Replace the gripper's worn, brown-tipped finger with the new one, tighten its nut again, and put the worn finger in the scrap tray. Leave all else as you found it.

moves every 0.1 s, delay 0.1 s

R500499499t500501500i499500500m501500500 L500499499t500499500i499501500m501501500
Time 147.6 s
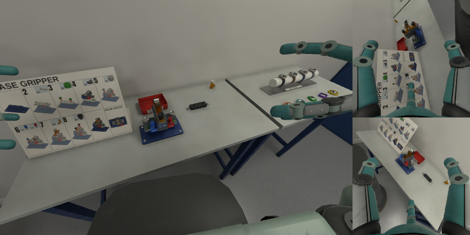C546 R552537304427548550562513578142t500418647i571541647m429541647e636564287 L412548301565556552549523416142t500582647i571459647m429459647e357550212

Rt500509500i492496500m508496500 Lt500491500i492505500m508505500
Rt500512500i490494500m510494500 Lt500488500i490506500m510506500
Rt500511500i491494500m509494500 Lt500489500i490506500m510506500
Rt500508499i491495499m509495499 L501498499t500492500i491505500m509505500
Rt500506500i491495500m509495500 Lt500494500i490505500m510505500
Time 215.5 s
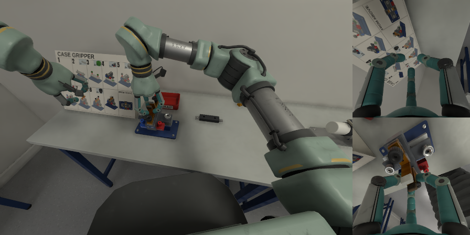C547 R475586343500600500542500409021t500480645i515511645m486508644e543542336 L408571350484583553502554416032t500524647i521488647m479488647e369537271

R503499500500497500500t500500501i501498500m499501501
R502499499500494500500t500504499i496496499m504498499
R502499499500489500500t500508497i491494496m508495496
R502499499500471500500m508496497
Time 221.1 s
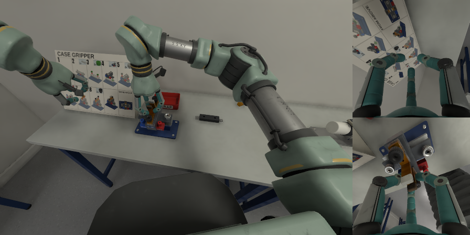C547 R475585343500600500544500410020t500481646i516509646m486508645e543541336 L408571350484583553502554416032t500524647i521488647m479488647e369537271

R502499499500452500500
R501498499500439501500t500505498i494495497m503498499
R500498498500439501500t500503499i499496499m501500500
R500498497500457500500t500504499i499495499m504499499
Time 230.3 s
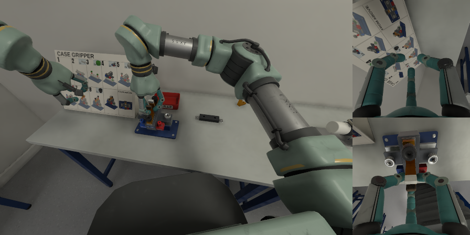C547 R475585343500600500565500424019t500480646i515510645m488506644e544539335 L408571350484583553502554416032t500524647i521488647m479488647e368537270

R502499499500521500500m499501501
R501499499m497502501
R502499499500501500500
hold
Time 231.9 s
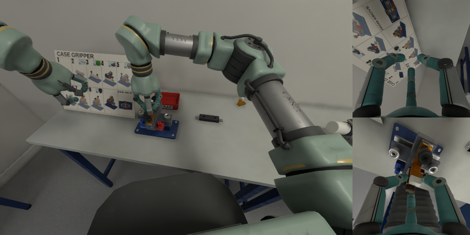C547 R475585343500600500597500475012t500484645i512509645m490505644e544536335 L407571350484583553502554416032t500524647i521488647m479488647e368537270

Ri495493497
hold
R501499499500501500500t500504499i497495498m503499499
R500499499500505500500t500501499i499498499m501500499
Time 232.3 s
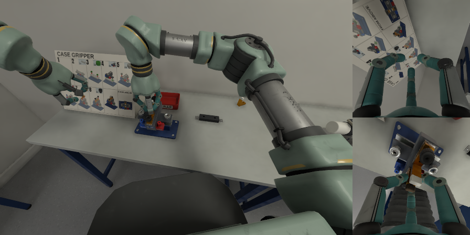C547 R475585343500600500597500477012t500484645i512509645m491505644e544535335 L407571350484583553502554416032t500524647i521488647m479488647e368537270

R500499499500513500500t500499500i501501500m499500500
R500499499500531500500t500498500i502501500m498501500
R501499499500548500500t500496500i503502500m497501500e497513502
R501499498500561500500t500497500
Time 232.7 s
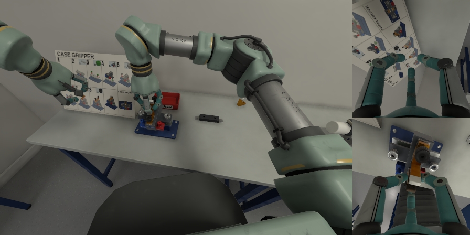C547 R475585343500600500589500454015t500483646i514509645m490506644e544536335 L408571350484583553502554416032t500524647i521488647m479488647e368537270

R502499498500561500500t500499500
R502498498500543500500
R502498499500521500500t500499500i501500500m496503501
hold
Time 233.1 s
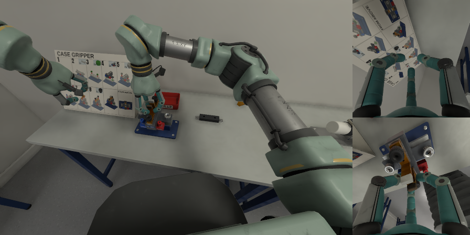C547 R475585343500600500544500410020t500480646i516511645m488506644e543540336 L408571350484583553502554416032t500524647i521488647m479488647e368537270

R502499499i501500501
hold
Rt500502501i500498501m500500502
R502499499500499500500t500503501i498497501
R502499499500498500500t500503501
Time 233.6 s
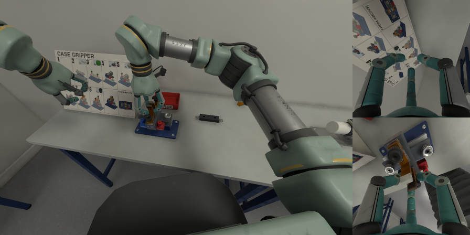C547 R475585343500600500542500409023t500480646i517511646m485508645e543541336 L408571350484583553502554416032t500524647i521488647m479488647e369537271

R502500499500495500500t500503499i496497499m502499500
R502500499500488500500t500507497i492495496m507496497
R502499499500470500500t500502500i499500500m500501501
R502499499500452500500m498502501e500494499
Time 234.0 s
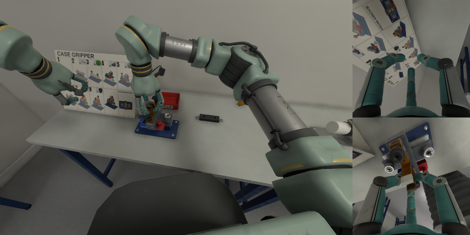C547 R475585343500600500550499414015t500483646i514508646m488506645e543540336 L408571350484583553502554416032t500524647i521488647m479488647e369537271

R501498499500439501500i502500501
R501499499500439501500
R501499498500457500500i501499500
R501499498500479500500
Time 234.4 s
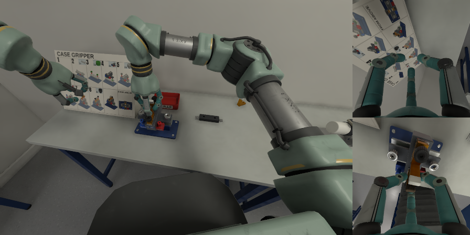C547 R475585343500600500594500467019t500482647i515510647m486508646e544537335 L408571350484583553502554416032t500524647i521488647m479488647e368537270

R501499499m498502501
hold
Ri500497499m497502501
Rt500497499i503498499m495504501
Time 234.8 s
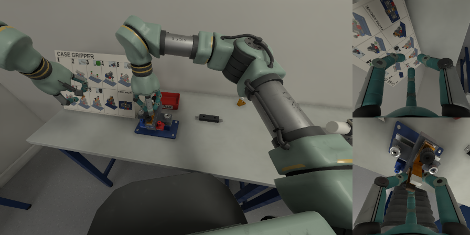C547 R475585343500600499597500477019t500483647i515511647m486508646e544536335 L407571350484583553502554416032t500524647i521488647m479488647e368537270

R501499499500504500500t500496499i505498499m492505501
R501499499500511500500t500496500i506498500m492505502
R501499499501529500500i506498500m491505502
R501499499501547500500i505498500m492503502
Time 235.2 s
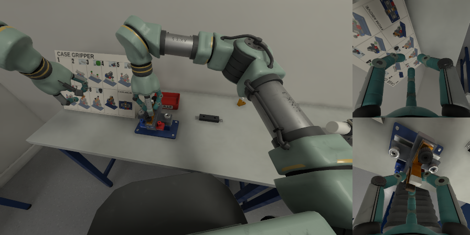C547 R475585343500600499595500468026t500479646i518511646m483512646e544536335 L408571350484583553502554416032t500524647i521488647m479488647e368537270

R500499498500560500500i504499500m492501502e497514502
R500499498500562500500i500501500m493499502
R500500498500546500500i498502500m493499502
R500500498500524500500m493499502
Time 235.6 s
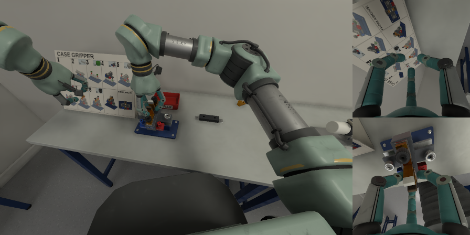C547 R475585343500600500553500415030t500478647i522510646m482513646e543539335 L407571350484583553502554416032t500524647i521488647m479488647e368537270

Ri498501500
Rt500501499m494499502
Rm497499501
Rt500505499i498499500m505498499
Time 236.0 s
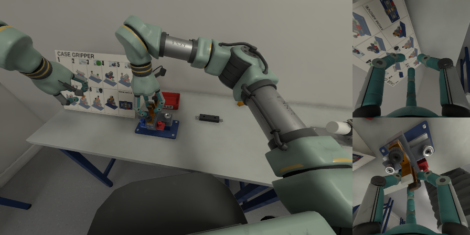C547 R475585343500600500542500409033t500478647i519511646m475512648e543541336 L408571350484583553502554416032t500524647i521488647m479488647e369537271

Rt500505500i497498501m508498499
R503499499500498500500i497498500m508498499
R503499499500495500500t500501500i499500500m503500499
R503499499500490500500t500505498i495497497m507497497
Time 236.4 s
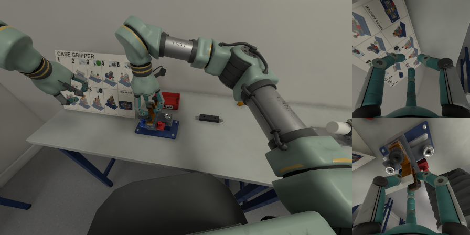C547 R475585343500600500542500409025t500481647i517510647m481510647e543541336 L408571350484583553502554416032t500524647i521488647m479488647e369537271

R503499499500473500500t500509496i491494495m510495495
R502498499500454500500i490494495m511496495e499494499
R502498499500439500500
R500498498500437501500i495496498m503499499
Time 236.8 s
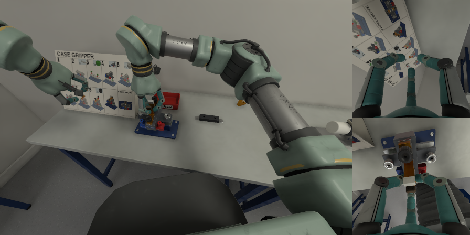C547 R475585343500600500574499432011t500486645i512508644m489506643e544539335 L408571350484583553502554416032t500524647i521488647m479488647e368537270

R500498497500454500500
Rm506498498
Ri501493499m508499497
R501499497
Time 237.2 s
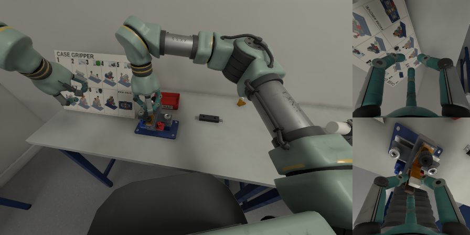C547 R475585343500600500597500476013t500484645i509510644m488506644e544536334 L408571350484583553502554416032t500524647i521488647m479488647e368537270

Rt500507498i498492498m504499499
Rt500505498i497494498m502499499
R501499499500504501500t500502499i499498499m501500499
R501499499500511501500t500499500i500501500m499500500
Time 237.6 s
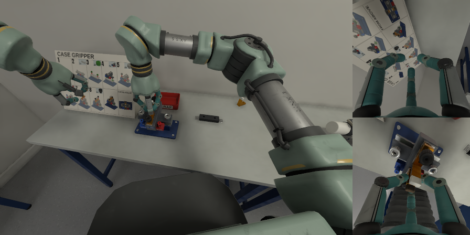C547 R475585343500600500597500476012t500485646i510510644m489506644e544536335 L408571350484583553502554416032t500524647i521488647m479488647e368537270

R501499499500528500500t500498500i502501500m498501500
R501499498500547500500t500497500i502501500m497502500
R501499498500560500500e495514502
R501499498500562500500i500501500
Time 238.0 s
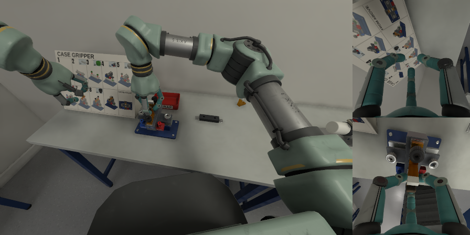C547 R475585343500600500580500440018t500482646i514510645m487507644e544537335 L408571350484583553502554416032t500524647i521488647m479488647e368537270

R501499499500545500500m499500500
R501499499500523500500t500499500m499500501
R502499499500507500500
R502499499i501500500
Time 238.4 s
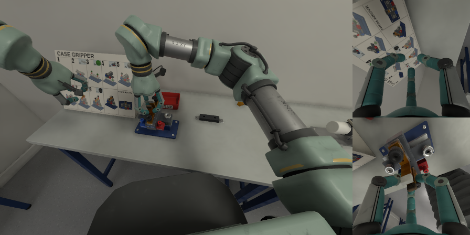C547 R475585343500600500542500409020t500480646i514511645m485508644e543541336 L408571350484583553502554416032t500524647i521488647m479488647e369537270

hold
Rt500502501i502498502m500501502
R502499500500499500500t500501499i501497500m501500500
R502499499500498500500t500505498i496495498m505498498
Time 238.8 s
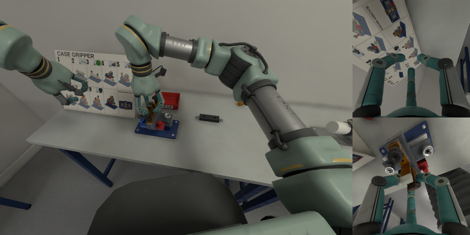C547 R475585343500600500542500409021t500480646i515511646m485508646e543541336 L408571350484583553502554416032t500524647i521488647m479488647e369537271

R503499499500495500500t500508497i491494496m509495496
R503499499500490500500
R502498499500472500500
R501498499500453500500i493495497
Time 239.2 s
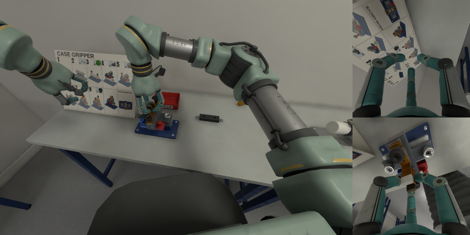C547 R475585343500600499549499413011t500484645i512508645m492505643e544540335 L408571350484583553502554416032t500524647i521488647m479488647e369537271

R501498499500440501500t500505498i494494497e501489498
R501498499500438501500t500503499i499495499m501500500
R500498498500455501500m504499498
R500499497500476500500t500504498m508498496
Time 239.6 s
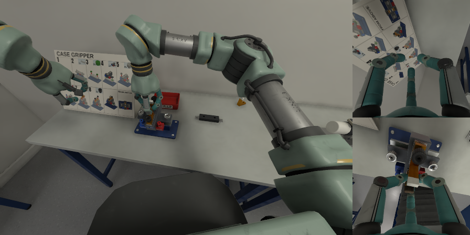C547 R475585343500600500590500457012t500484645i510507644m488505645e544536335 L408570350484583553502554416032t500524647i521488647m479488647e368537270

Rt500504499i500496500m505499498
Ri499495499
Rt500504499i497494498m504499499
Rt500503499i498495498m502499499
R500499499500504500500t500501499i499498499m501500499
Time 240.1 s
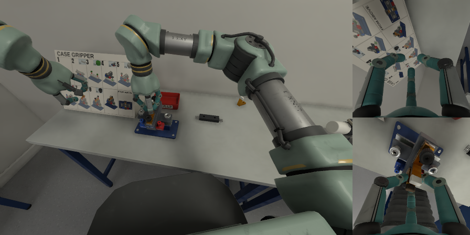C547 R475585343500600500597500477012t500484646i512509645m491505644e544535335 L407570350484583553502554416032t500524647i521488647m479488647e368537271

R500499499500511500500t500499500i501500500m499500500
R500499499500529500500t500498500i502501500m498501500e497510502
R501499499500547500500t500496500i503501500m497502500
R502499499500560500500i503502500m497502500
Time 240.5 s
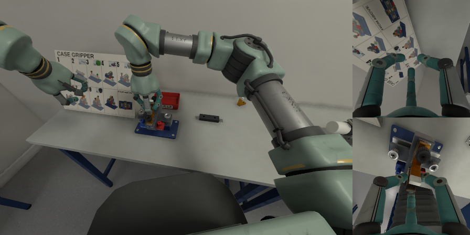C547 R475585343500600500590500456015t500483646i514510646m489506644e544536335 L408571350484583553502554416032t500524647i521488647m479488647e368537271

R502499498500562500500t500498500
R501499498500545500500
R501499499500524500500t500499500i501500500m497502500
Rm497502500
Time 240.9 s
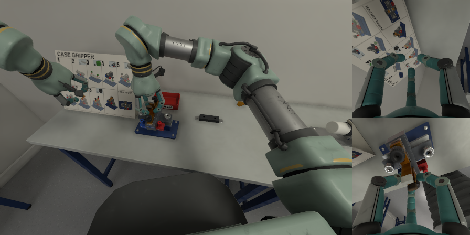C547 R475585343500600500547500412021t500480646i516511646m487508644e543540336 L408571350484583553502554416032t500524647i521488647m479488647e368537270

Rm498501501
hold
Rt500502501i500498501m499501502
R502499499500499500500t500503501i498498501m501500502
R502499499500498500500t500501500i500499500m498501501
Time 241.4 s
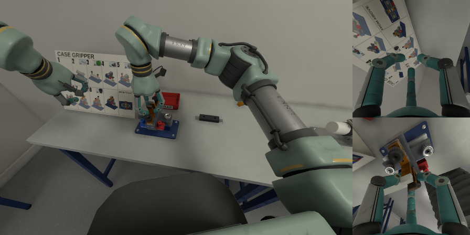C547 R475585343500600500542500409024t500479646i517511646m484509645e543541336 L408571350484583553502554416032t500524647i521488647m479488647e369537271

R502499499500495500500t500504498i496497498m504498498
R503499499500489500500t500507497i491495496m509495496
R503499499500472500500t500508497i490494496m510494496
R502498499501453501500e501494499
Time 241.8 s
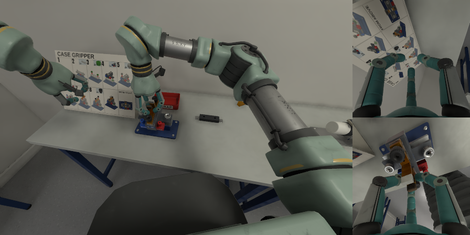C547 R475585343500600499550499413015t500483645i513508645m489506644e543540335 L408571350484583553502554416032t500524647i521488647m479488647e369537270

R501498498500440501500t500505498i494495497
R500498498500438501500t500504499i498495498m503499499
R500498498500455500500t500505498i498494498m506499497
R500499497500476500500m509498496
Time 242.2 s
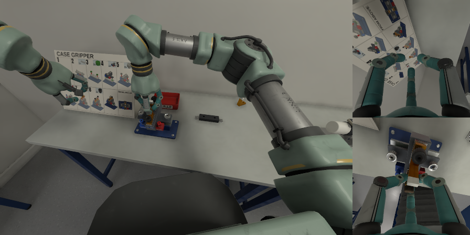C547 R475585343500600500594500465012t500483646i510508644m488505645e544536335 L407571350484583553502554416032t500524647i521488647m479488647e368537270

Rt500504499i500496500m504499498
Ri499495499
Rt500503499
R501499500500501500500t500502499i500496499m501500499
R500499499500505500500t500501500i500498500m501500500
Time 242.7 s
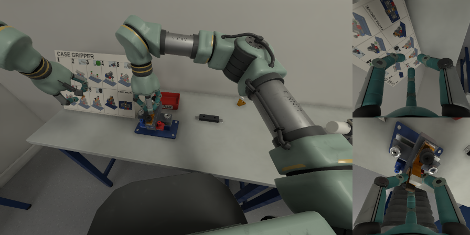C547 R475585343500600500597500477012t500484646i512509645m491505644e544535335 L407571350484583553502554416032t500524647i521488647m479488647e368537270

R500499499500511500500t500499500i501500500m499500500
R500499499500528500500t500498500i502501500m498501500
R501499499500547500500t500496500i503501500m497501500e498512502
R502499499500560500500i502502500m497502500
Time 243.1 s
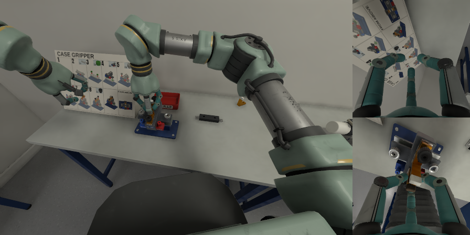C547 R475585343500600500593500463014t500483646i513509645m489506644e544536335 L407571350484583553502554416032t500524647i521488647m479488647e368537271

R502499498500562500500i501502500
R501499499500545500500
R501499499500524500500i501500500m497502501
hold
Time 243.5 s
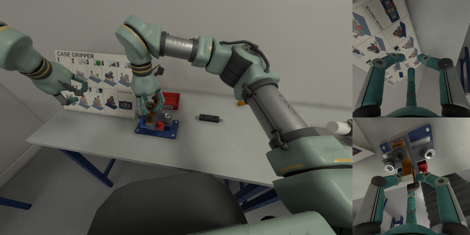C547 R475585343500600500547500412021t500479646i515511645m487507644e543540335 L408571350484583553502554416032t500524647i521488647m479488647e368537270

hold
hold
R503499499500499500500i502499501m498501501
R502499499500497500500t500504499i498497499m503499499
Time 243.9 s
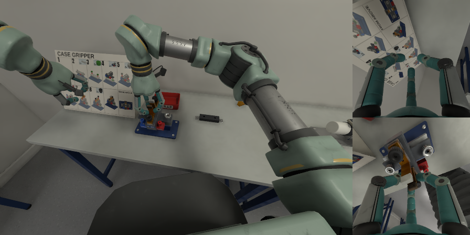C547 R475585343500600500541500409023t500479646i516511646m484509645e544540336 L408571350484583553502554416032t500524647i521488647m479488647e369537271

R502499499500494500500t500507497i493495497m507496497
R502499499500488500500t500507497i492495496m508496496
R502498499500471500500t500506498i493496497
R502497499500452501500m503498499e501493499
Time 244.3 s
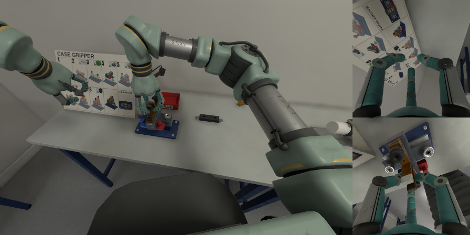C547 R475585343500600500548499412015t500483645i514509645m489506643e544540335 L408571350484583553502554416032t500524647i521488647m479488647e369537271

R501497498500439501500t500504499
R501497498500438501500t500503499i498496499
R500497498500457500500t500503499i500497500m503499499
R501498498500478500500m505499498
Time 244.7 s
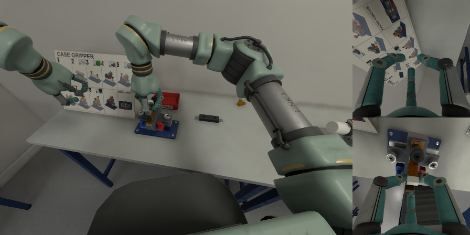C547 R475585343500600500591500459013t500483645i511508644m489506644e544536335 L408571350484583553502554416032t500524647i521488647m479488647e368537270

Rt500502499i501497500m502500499
Rt500503499i499495499m502500499
Ri497494498m503499499
Rt500504498m504498498
hold
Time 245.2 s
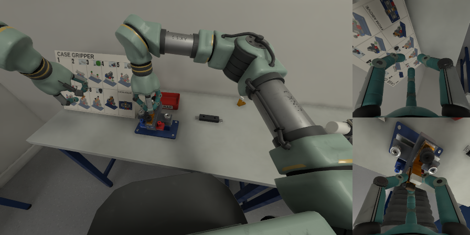C547 R475585343500600500597500477013t500484645i512509645m490505643e544535335 L408571350484583553502554416032t500524647i521488647m479488647e368537270

Rt500506498i496493498m505498498
Rt500505498i496493497
hold
Ri496492497m505498497
R501498499500501500500 L502498499
R501495499500503500500 L505498499500501500500
R501492499500506500500 L510498498
R501491498500511500500 L516498498500502499500
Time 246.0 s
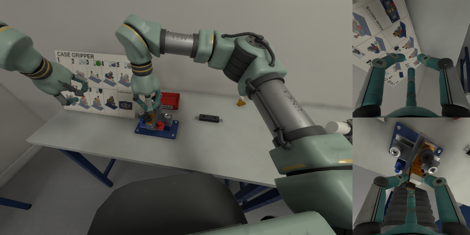C547 R475584343500600500597500475012t500484645i512509645m491505643e544535335 L408571350484583553502554416032t500524647i521488647m479488647e368537271

R501490498500515500500 L522498498500502499500
R501491498500517500500 L527498497500503499500
R501490498500518500500i493496496 L532498497500504499500
R501488499500516500500 L534498497500504498500
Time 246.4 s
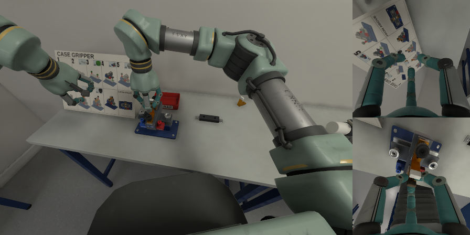C547 R475582343500600500592500460012t500484645i515506646m491505643e544534334 L415571349486584553501554416032t500524647i521488647m479488647e371536274

R502482499501513500500i492499496 L536498498499504498500
R506470500501508500500 L536498498499504498500
R514464500t500504499i492501497m506498497 L537497498500504498500
R532476504500502500500i496499499m501499500 L536497497500504498500
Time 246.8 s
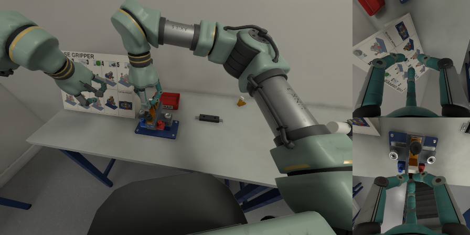C547 R475578343500600500584500446010t500485645i513504644m491505643e544530333 L425571349490584553498553415032t500524647i521488647m479488647e375534280

R548498507499502500500t500494503i506504504m490505505 L536498497500504498500
R556518509499503500500 L535499498499504498500
R540518506 L526499499
R519510502
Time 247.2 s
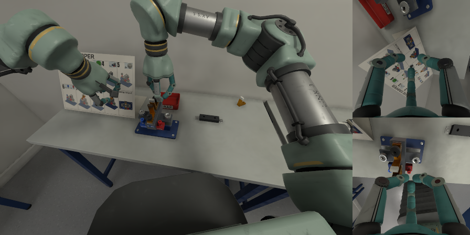C547 R489573346500600500582500443013t500485646i512507645m488507645e557528334 L440570349495585553495553415032t500524647i521488647m479488647e381533287

Rm499501501
hold
hold
L501499499
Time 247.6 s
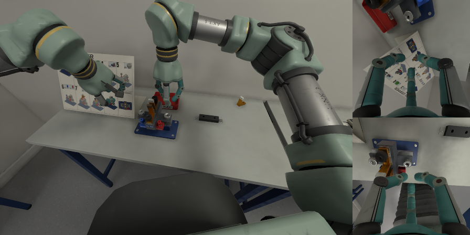C547 R493576347500600500582500442019t500483646i514508646m485509647e561530334 L442570349496585553494553415032t500524647i521488647m479488647e382532288

hold
hold
hold
R498493497502500500500t500495500i505503500m496502500 L492499499500499501500
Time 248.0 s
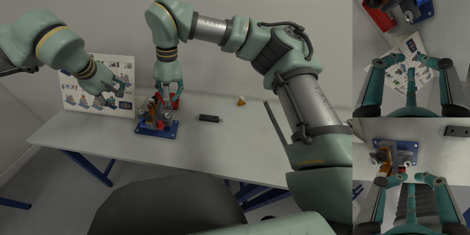C547 R493576347500600500581500442019t500483646i514508646m485509647e561530334 L442571349497585553494553415032t500524647i521488647m479488647e382532288

R493487494503501500500t500490500i509505500m492505500 L483499499500498501500
R484482488506502499500t500491500 L469498500501496502500
R474482482507503499500 L459498500501495502500
R465486477509503498500 L451499501501494503500
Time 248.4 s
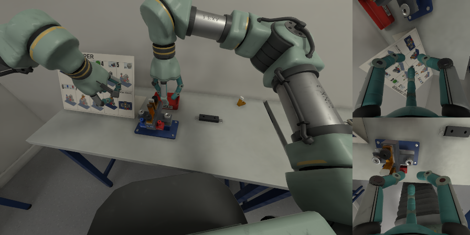C547 R491573345500600503581501441033t500475647i521512646m479512647e559527333 L437571349494585553495553415032t500524647i521488647m479488647e379533285

R461494475510503499500m499500500 L448500501501494503500
R465505477510503499500 L450500501501495503500
R472514482508503499500 L455499501501495503500
R483517488506502499500 L465498501501496503500
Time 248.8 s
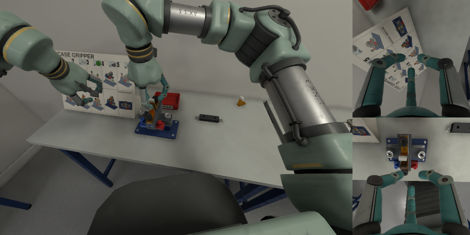C547 R478570338502599515579507439038t500473647i523513646m477513647e546523331 L419571349488584553500554416032t500524647i521488647m479488647e372534276

R493516493504501500500 L476498501500497502500
R499510497 L488498500500498501500
hold
R501500499501500500500
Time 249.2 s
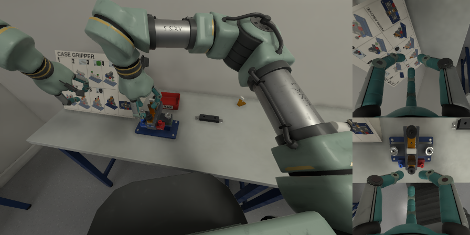C547 R474576335504598521577510438038t500473647i523513646m477513647e541526332 L408571350484583553502554416032t500524647i521488647m479488647e369535270

L501499499
hold
hold
hold
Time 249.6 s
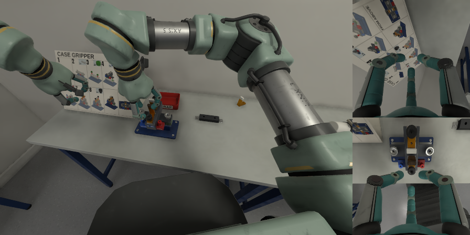C547 R473576335504598521578511438038t500473647i523513646m477513647e540526332 L408571350484583553502554416032t500524647i521488647m479488647e369535270

hold
R502507501
R502514503
R502520504499500500500
R502519504
